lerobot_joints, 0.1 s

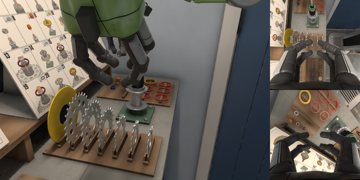R joints -3 15 41 53 126 140 -2, 583 -169 130, -1 1 -100, -66 75 1, 25, tips 18 -21 130, 18 20 130, -18 20 130, -18 -20 130. L joints 9 -20 90 34 83 -135 51, 498 129 190, 0 -53 -85, -100 0 0, 12, tips 18 14 147, 18 -14 146, -18 -14 146, -18 14 146. Torso joints 786. Base. Camera 397 435 300, 22 -89 -41, -97 -24 2
{"right_j1.pos": -3.1, "right_j2.pos": 15.0, "right_j3.pos": 41.0, "right_j4.pos": 52.7, "right_j5.pos": 126.3, "right_j6.pos": 140.2, "right_j7.pos": -2.3, "right_grip.pos": 20, "right_thumb_x.pos": 18.0, "right_thumb_y.pos": -21.4, "right_thumb_z.pos": 130.3, "right_index_x.pos": 18.4, "right_index_y.pos": 20.1, "right_index_z.pos": 130.1, "right_middle_x.pos": -18.4, "right_middle_y.pos": 19.5, "right_middle_z.pos": 130.0, "right_ring_x.pos": -18.4, "right_ring_y.pos": -19.9, "right_ring_z.pos": 130.0, "left_j1.pos": 8.7, "left_j2.pos": -19.7, "left_j3.pos": 90.0, "left_j4.pos": 33.9, "left_j5.pos": 83.3, "left_j6.pos": -135.0, "left_j7.pos": 50.7, "left_grip.pos": 10, "left_thumb_x.pos": 18.4, "left_thumb_y.pos": 14.3, "left_thumb_z.pos": 146.5, "left_index_x.pos": 18.4, "left_index_y.pos": -14.0, "left_index_z.pos": 146.3, "left_middle_x.pos": -18.4, "left_middle_y.pos": -14.1, "left_middle_z.pos": 146.3, "left_ring_x.pos": -18.4, "left_ring_y.pos": 14.1, "left_ring_z.pos": 146.3, "t1.pos": 786.0, "forward.pos": 0.0, "left.pos": 0.0, "turn_left.pos": 0.0}

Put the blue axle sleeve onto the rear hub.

{"right_j1.pos": -0.2, "right_j2.pos": 22.9, "right_j3.pos": 26.3, "right_j4.pos": 53.1, "right_j5.pos": 134.5, "right_j6.pos": 128.0, "right_j7.pos": 21.2, "right_grip.pos": 19, "right_thumb_x.pos": 18.0, "right_thumb_y.pos": -21.5, "right_thumb_z.pos": 130.3, "right_index_x.pos": 18.4, "right_index_y.pos": 17.1, "right_index_z.pos": 129.0, "right_middle_x.pos": -18.4, "right_middle_y.pos": 16.5, "right_middle_z.pos": 128.9, "right_ring_x.pos": -18.4, "right_ring_y.pos": -16.8, "right_ring_z.pos": 128.9, "left_j1.pos": 8.7, "left_j2.pos": -19.7, "left_j3.pos": 90.0, "left_j4.pos": 33.9, "left_j5.pos": 83.4, "left_j6.pos": -135.1, "left_j7.pos": 50.7, "left_grip.pos": 10, "left_thumb_x.pos": 18.4, "left_thumb_y.pos": 14.2, "left_thumb_z.pos": 146.5, "left_index_x.pos": 18.4, "left_index_y.pos": -14.2, "left_index_z.pos": 146.4, "left_middle_x.pos": -18.4, "left_middle_y.pos": -14.3, "left_middle_z.pos": 146.4, "left_ring_x.pos": -18.4, "left_ring_y.pos": 14.2, "left_ring_z.pos": 146.4, "t1.pos": 786.0, "forward.pos": 0.0, "left.pos": -0.2, "turn_left.pos": 0.0}
